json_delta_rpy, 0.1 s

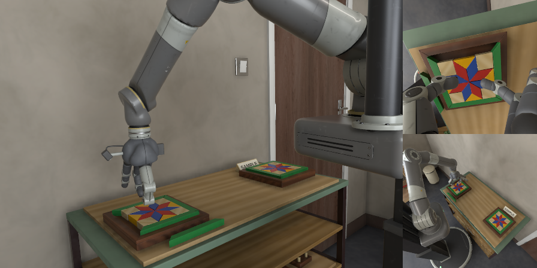R 402 478 891, 1 1 -100, 100 1 1, 44, tips 0 -35 158, 30 125 157, 0 32 160, -30 124 157. Base. Camera -400 635 1182, 91 -39 -14, -40 -92 -5

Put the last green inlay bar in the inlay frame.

{"arm": {"grip": 0.28, "index": {"index_x": 0.0, "index_y": -4.6, "index_z": 3.8}, "middle": {"middle_x": 0.0, "middle_y": -1.7, "middle_z": 1.6}}}
